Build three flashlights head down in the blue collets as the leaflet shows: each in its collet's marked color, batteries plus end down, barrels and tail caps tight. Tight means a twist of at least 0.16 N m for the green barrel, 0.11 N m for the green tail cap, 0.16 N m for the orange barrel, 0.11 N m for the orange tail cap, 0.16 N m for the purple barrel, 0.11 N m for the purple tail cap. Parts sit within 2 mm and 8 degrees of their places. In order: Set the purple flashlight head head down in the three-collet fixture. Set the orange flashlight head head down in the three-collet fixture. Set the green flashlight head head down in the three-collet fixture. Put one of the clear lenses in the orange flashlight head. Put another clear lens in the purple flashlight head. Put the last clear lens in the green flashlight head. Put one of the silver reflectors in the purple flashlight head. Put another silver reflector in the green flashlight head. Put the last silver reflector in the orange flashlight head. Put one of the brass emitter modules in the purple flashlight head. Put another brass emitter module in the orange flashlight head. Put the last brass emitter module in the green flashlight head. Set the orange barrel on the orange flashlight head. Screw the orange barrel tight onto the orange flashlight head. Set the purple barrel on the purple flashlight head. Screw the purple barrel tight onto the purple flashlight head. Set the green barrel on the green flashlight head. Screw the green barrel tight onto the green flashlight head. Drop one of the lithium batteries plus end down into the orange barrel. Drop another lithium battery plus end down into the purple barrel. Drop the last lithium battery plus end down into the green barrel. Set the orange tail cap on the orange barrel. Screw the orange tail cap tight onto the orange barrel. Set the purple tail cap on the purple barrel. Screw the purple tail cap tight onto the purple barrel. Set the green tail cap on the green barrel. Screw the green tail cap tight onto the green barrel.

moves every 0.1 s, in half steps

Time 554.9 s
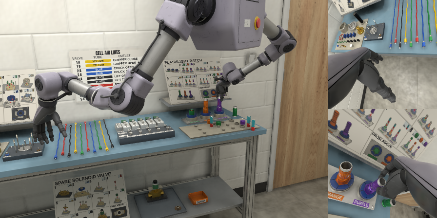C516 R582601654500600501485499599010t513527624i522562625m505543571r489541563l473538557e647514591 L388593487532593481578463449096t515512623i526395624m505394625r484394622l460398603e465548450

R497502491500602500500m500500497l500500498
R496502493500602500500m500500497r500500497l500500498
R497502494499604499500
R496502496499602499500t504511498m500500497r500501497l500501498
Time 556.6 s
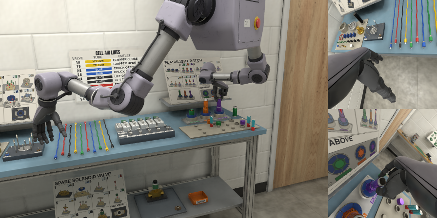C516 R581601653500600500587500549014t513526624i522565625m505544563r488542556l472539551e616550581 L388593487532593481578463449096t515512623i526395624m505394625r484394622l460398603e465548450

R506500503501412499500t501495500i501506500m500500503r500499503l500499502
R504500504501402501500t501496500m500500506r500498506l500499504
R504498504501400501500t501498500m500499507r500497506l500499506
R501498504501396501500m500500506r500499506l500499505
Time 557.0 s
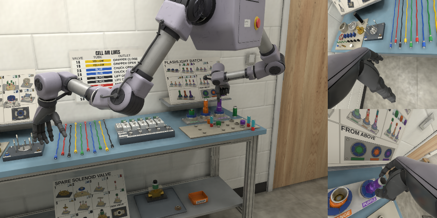C516 R581602653500600500547500588021t514521624i523571625m505544568r489541560l473538554e636537580 L388593487532593481578463449096t515512623i526395624m505394625r484394622l460398603e465548450

R501498504501398501500m500500505r500500504l500499504
R500498506501396501500r500501503
R500498506500402503500r500500502
R497498503497420503500
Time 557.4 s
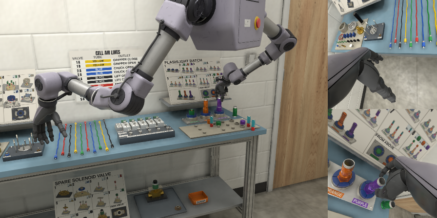C516 R582601654500600502469498595021t515521624i523571625m505543574r489540565l473537559e648508595 L388593487532593481578463449096t515512623i526395624m505394625r484394622l460398603e465548451

R497500500497440500500
R496502498497466500500
R499504499
hold
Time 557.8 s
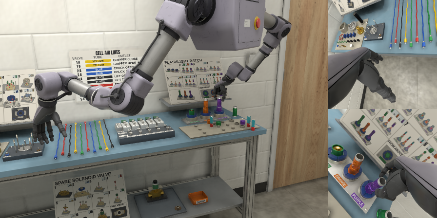C516 R581601654501600500444500583021t515521624i523571625m505543574r489540566l473537559e645497605 L388593487532593481578463449096t515512623i526395624m505394625r484394622l460398603e465548451

hold
Rt500502500
R501498501500502500500t501505500i500497500
Rt500505500
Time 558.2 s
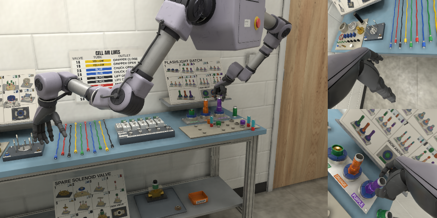C516 R581601654500600500444500583019t515523624i523570625m505543574r489540566l473537559e645496605 L388593487532593481578463449096t515512623i526395624m505394625r484394622l460398603e465548450

Rt500504500i500497500
R501502499t500504500i500497500
R501500499500504500500t500504500i500497500
R500500500501520501500t500504500i500497500
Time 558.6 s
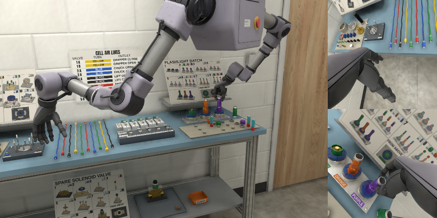C516 R581601654500600500445500584012t515528624i522567625m505543574r489540566l473537559e645496605 L388593487532593481578463449096t515512623i526395624m505394625r484394622l460398603e465548450

R500498500501538501500t500500499i500501500
R500502494499564501500t501504499i500496499r500500499
R502502496500586500500t501508498i499492498m500500497r500500497l500501498
R497504491499600499500t501511497i499490497l500500497
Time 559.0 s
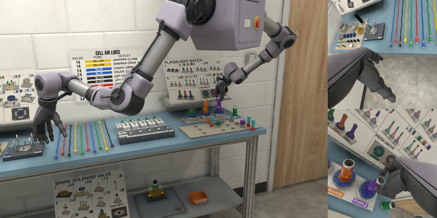C516 R582601654499600500475499597011t515529624i522566625m505543574r489540565l473537559e648513592 L388593487532593481578463449096t515512623i526395624m505394625r484394622l460398603e465548450

R496502490499604499500m500500497r500500497
R495502491499604499500t503510498i499491498m500500497r500500497l500500498
R496502496499602499500m500500497r500500497l500500498
R496502496499602499500m500500497r500500497l500500498
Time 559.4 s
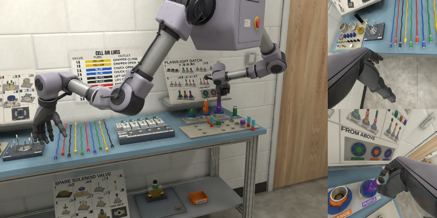C516 R582601653499600500553500585008t513531624i522564625m505543569r489540561l473538555e632540580 L388593487532593481578463449096t515512623i526395624m505394625r484394622l460398603e465548450

R494502497499598499500m500500497r500501497l500501498
R494502497500582497500
R496502498500560497500t504509498i499491497m500500497r500501498l500501498
R499502499499534499500
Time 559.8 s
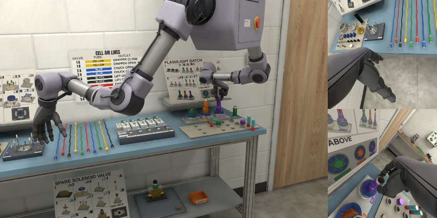C516 R581601652499600500591500542008t513531624i522565625m505544565r488541558l473539553e614550581 L388593487532593481578463449096t515512623i526395624m505394625r484394622l460398603e465548451

hold
Rm500501499r500501499l500501499
hold
Rt503507498i499493498
R500502500500498500500t501502499i500498499
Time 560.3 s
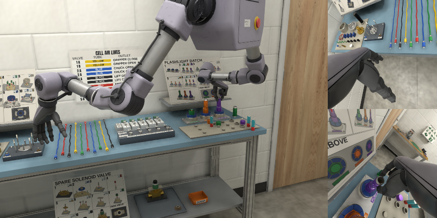C516 R581601652500600500593500537009t514531624i522564625m505544563r488542556l472540551e613551582 L388593487532593481578463449096t515512623i526395624m505394625r484394622l460398603e465548450

Rt500499500i500501500m500499501r500499501l500499501
hold
R500500500500496500500t500499500i500501500
R500500500500480500500t500499500
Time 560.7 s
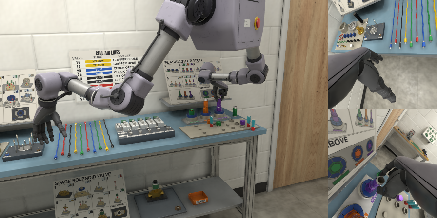C516 R581601652500600500592500538011t513529624i522566625m505543564r488541557l473539552e613551582 L388593487532593481578463449096t515512623i526395624m505394625r484394622l460398603e465548450

R501500501500458500500t500497500i500503500
R504500502503432500500t501494500i501505500m500500503r500499502l500500502
R506500503503412500500t501494500m500500506r500499505l500499504
R504500502500404500500m500500506r500499506l500499505
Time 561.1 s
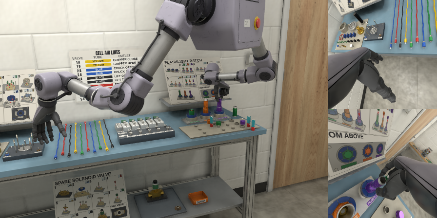C516 R581601653500600500573500568017t514525624i523570625m505543566r488540558l473539553e625546579 L388592487532593481578463449096t515512623i526395624m505394625r484394622l460398603e465548450

R501498504500402500500i500501501m500500506r500500506l500499504
R500498506501402501500i500500501l500500503
R501498504500400503500m500500503r500500502
R501498504500400503500t501500501i500499500r500500501
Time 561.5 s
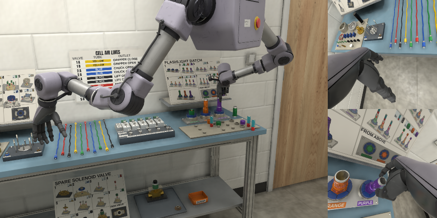C516 R582601653501600501505499600020t514522624i523572626m505543573r489540565l473538559e644524585 L388593487532593481578463449096t515512623i526395624m505394625r484394622l460398603e465548451

R498498507500402503500
R496500504500418503500
R496500501499436501500
R499502499497464500500
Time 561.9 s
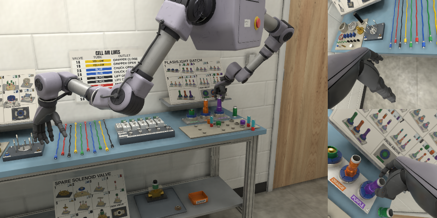C516 R581601654500600501449499586020t515522625i523571626m505543574r489540566l473538559e646499602 L388593487532593481578463449096t515512623i526395624m505394625r484394622l460398603e465548451

hold
hold
R500500500
hold
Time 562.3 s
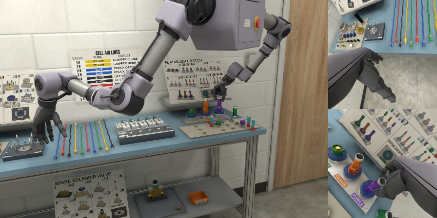C516 R581601654500600500444500583020t515522625i523571626m505543574r489540566l473538559e645497605 L388593487532593481578463449096t515512623i526395624m505394625r484394622l460398603e465548450

hold
Rt500503500i500498500
R500500500500502500500t500506500i500494500
Rt500506500
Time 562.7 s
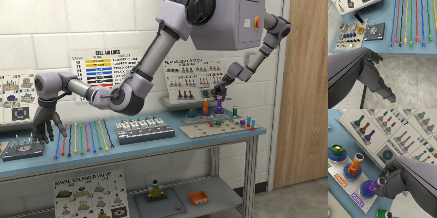C516 R581601654500600500444500583016t515525625i522569626m505543574r489540566l473538559e645497605 L388593487532593481578463449096t515512623i526395624m505394625r484394622l460398603e465548450

Rt500506500i500494500
Rt500503500i500494500
R500500500501504501500t500503499i500497499
R500500500501518501500t501508497i500493497m500500498r500500499l500500499
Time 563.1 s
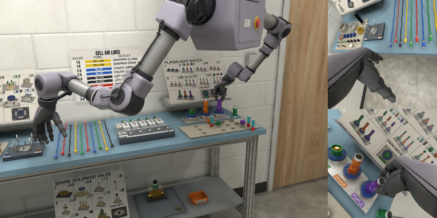C516 R581601654500600500445500584012t515527625i522564626m505543574r489540566l473538559e646497604 L388593487532593481578463449096t515512623i526395624m505394625r484394622l460398603e465548450

R501500499500538500500t501513496i499490496m500500497r500500497l500500497
R503500497500566500500i499489497m500500497
R502500496500586500500i499489497m500500497r500500497l500500498
R499502493497598500500t504511498m500500497r500500497l500500498
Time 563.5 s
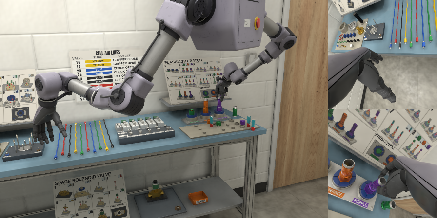C516 R582601654499600501476499597010t513529624i522564626m505543571r489540563l473538556e648514591 L388593487532593481578463449096t515512623i526395624m505394625r484394622l460398603e465548450

R497502491497602500500t504511497m500500497l500500498
R496500493499604499500m500500497r500500497l500500498
R496500493500604497500
R496502496500604497500m500500497r500501497l500501498
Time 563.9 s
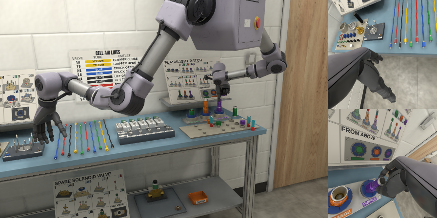C516 R581601653499600500553501585010t514529624i522564626m505543567r489540559l473538554e632541579 L388593487532593481578463449096t515512623i526395624m505394625r484394622l460398603e465548450

R496502496500598497500
R496500496499582499500
R497500497499560499500m500501498r500501499l500501499
R501502499499534499500
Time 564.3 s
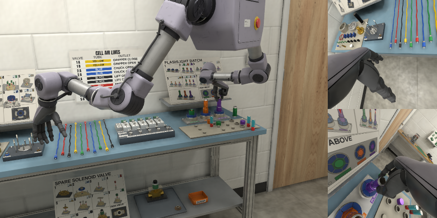C516 R581601652499600500591501542010t514529624i522564626m505544564r488541557l473539552e615550581 L388593487532593481578463449096t515512623i526395624m505394625r484394622l460398603e465548451

R500502500
hold
hold
Rt503508498i499491497r500501499l500501499
R501500499500498500500t501503499i500497499r500501500l500500499
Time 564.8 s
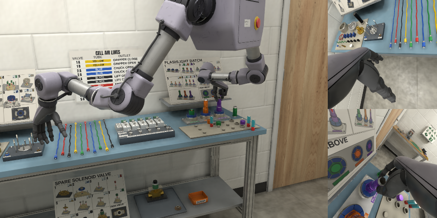C516 R581601652500600500593500537010t514529624i522564625m505544563r488542556l472540551e613551582 L388593487532593481578463449096t515512623i526395624m505394625r484394622l460398603e465548450

Rt500499500i500501500r500499500l500499500
R500500500500496500500r500499501l500499501
R500500500500482500500i500501500
R500500500500464500500t500499500
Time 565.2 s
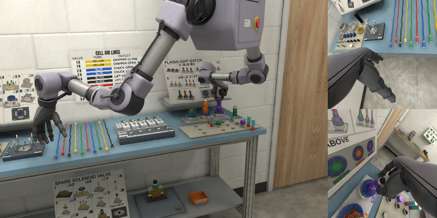C516 R581601652500600500592500539013t514528624i522566626m505544563r488542557l472539552e614550581 L388593487532593481578463449096t515512623i526395624m505394625r484394622l460398603e465548450

R503500500500442500500t500497500i500503500
R504500502500426500500t500494500i500505500m500499503r500499502l500500502
R506500503501420501500t501495500m500500506r500499505l500499505
R503500503501418501500i500502500m500499507r500499506
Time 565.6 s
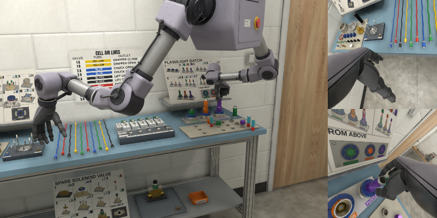C516 R581602653500600500562500579020t514523624i523571626m505544566r488541559l473539554e628544579 L388593487532593481578463449096t515512623i526395624m505394625r484394622l460398603e465548450

R501500504501418501500m500500506r500499506l500499504
R501500504501420501500m500500505l500499503
R501498504500420503500r500500502
R501498504500418503500r500500501
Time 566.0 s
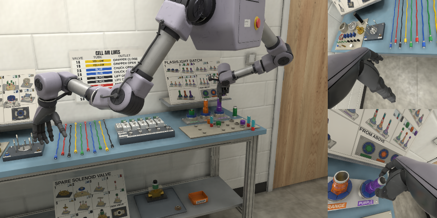C516 R582602653501600500509499600021t515522624i523571626m505543573r489540565l473537559e644526584 L388593487532593481578463449096t515512623i526395624m505394625r484394622l460398603e465548450

R500498506501418501500r500500501l500500501
R497500506500420500500
R496500504499432501500
R497500503499446501500
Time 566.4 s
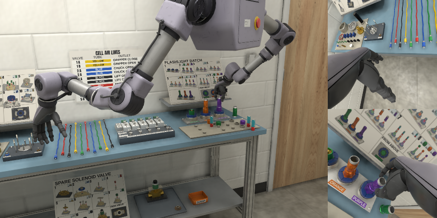C516 R581601654500600501456499590021t515522624i523571626m505544574r489540566l473537560e647503599 L388593487532593481578463449096t515512623i526395624m505394625r484394622l460398603e465548451

R500502500499468501500
R501502499
hold
hold
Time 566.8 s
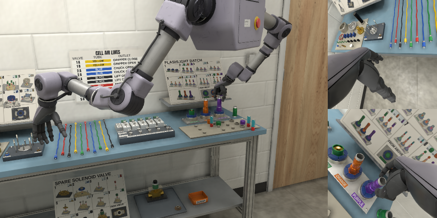C516 R581602654500600500444500583021t515522624i523571626m505544574r489540566l473537560e645497604 L388593487532593481578463449096t515512623i526395624m505394625r484394622l460398603e465548450

hold
R500500503500502500500t500501500i500498500
Rt500504500i499495500
hold
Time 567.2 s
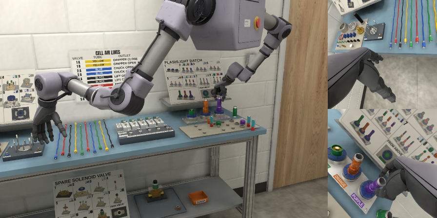C516 R581602654500600500444500583020t515522624i523570626m505544574r489540566l473537560e646498604 L388593487532593481578463449096t515512623i526395624m505394625r484394622l460398603e465548450

Rt500504500i499495500
Rt500504500i500495500
R500500500500504500500i500495500
R500498500500520500500t500499500i500498500
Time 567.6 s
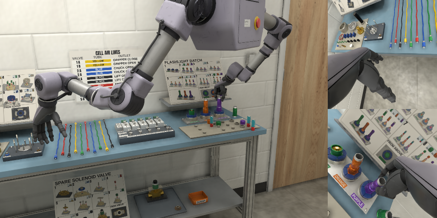C516 R581602654500600500445500583013t515526624i522565626m505544574r489540566l473537560e646498603 L388593487532593481578463449096t515512623i526395624m505394625r484394622l460398603e465548450

R501500499500540500500t501504499i500495498r500500499l500500499
R500500497500566500500t501509498i499491497m500500497r500500497l500500498
R500502494500586500500t501512497i499490496l500500497
R499502493499598499500t502512497m500500497r500500497
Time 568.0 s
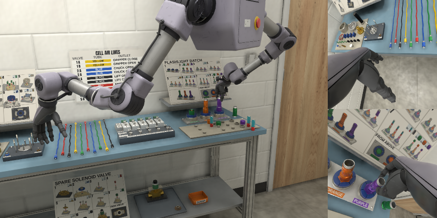C516 R582601654499600500484499599011t513527624i522562625m505544571r489540563l473537558e647514591 L388593487532593481578463449096t515512623i526395624m505394625r484394622l460398603e465548450

R497502491499602499500i499490497m500500497r500500497l500500498
R496502493500604500500t504511498m500500497l500500498
R496500493500602500500m500500497r500500497l500500498
R496502496499604499500i499489497m500500497l500500498
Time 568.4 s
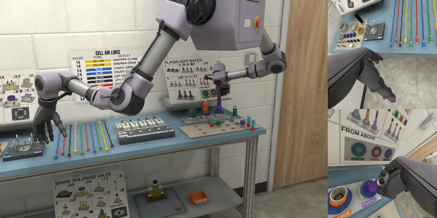C516 R582601653499600500553500585010t513528624i522563625m505544568r489540560l473537555e632540580 L388593487532593481578463449096t515512623i526395624m505394625r484394622l460398603e465548450

R494502497499600499500m500500497r500501497l500501498
R494502497499582499500
R497502497500562497500m500501497r500501498l500501498
R499502499500534497500
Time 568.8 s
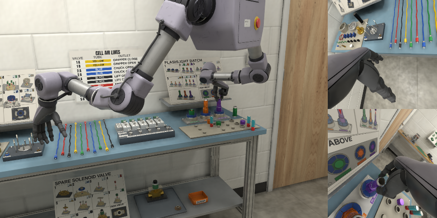C516 R581601652499600500591501542010t514528624i522563625m505544564r488541557l473538553e615550582 L388593487532593481578463449096t515512623i526395624m505394625r484394622l460398603e465548451

R499502499499514499500
Rr500502499l500501499
hold
Rt503508498i499491497r500501500
Rt501503499i500497499r500499501
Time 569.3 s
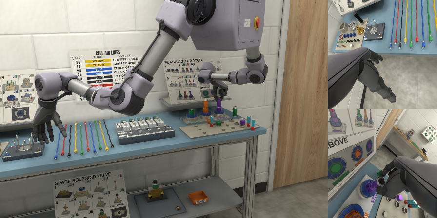C516 R581601652500600500593500537011t514528624i522563625m505545563r488543556l472539551e613551582 L388593487532593481578463449096t515512623i526395624m505394625r484394622l460398603e465548450

R500502500500498500500t500499500i500501500l500499501
Rr500499500
R500502500500496500500t500499500i500501500
R501502501500482500500t500499500
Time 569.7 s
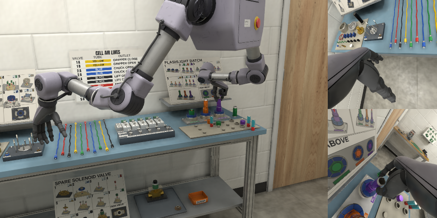C516 R581602652500600500592500539014t514526624i522565626m505545563r488542556l473539552e613551582 L388593487532593481578463449096t515512623i526395624m505394625r484394622l460398603e465548450

R501500501500462500500t500497500i500502500
R504500502501434501500t501495500i501506500m500499503r500499503l500500502
R504500502501414501500t501496500m500499507r500499505l500499504
R506500503500400500500m500498507r500498506l500499505
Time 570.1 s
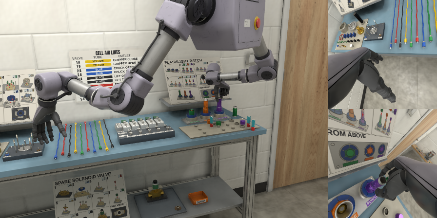C516 R581602653500600500562500578020t514522624i523571626m505543568r489541560l473538555e625546579 L388593487532593481578463449096t515512623i526395624m505394625r484394622l460398603e465548450

R503498506501398501500m500500506r500499506l500499505
R501498507501398501500m500500504l500500503
R501498504501396501500m500501503r500501503l500500502
R501498504501398501500
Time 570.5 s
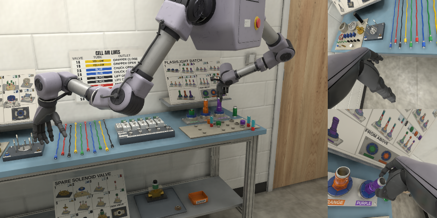C516 R582602654501600501495499600021t515522624i523571626m505543573r489540565l473537559e644524585 L388593487532593481578463449096t515512623i526395624m505394625r484394622l460398603e465548451

R498498504500402503500m500500501r500500501
R497498503500416503500m500500501
R497500500497442503500
R497504497496468501500
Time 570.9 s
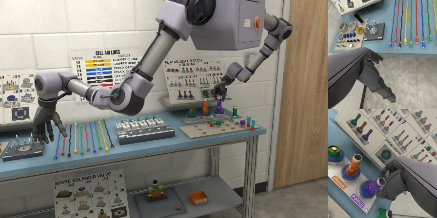C516 R581601654500600501448499586021t515522624i523571626m505544574r489540566l473537559e646499603 L388593487532593481578463449096t515512623i526395624m505394625r484394622l460398603e465548451

hold
hold
R501500501
hold
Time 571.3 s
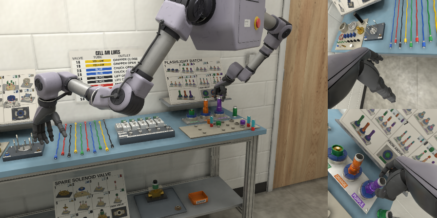C516 R581602654500600500444500583021t515522624i523571626m505544574r489540566l473537559e646498604 L388593487532593481578463449096t515512623i526395624m505394625r484394622l460398603e465548450

hold
Rt501501500i500498500
Rt500505500i499495500
hold
R501500499500502500500t500504500i500495500
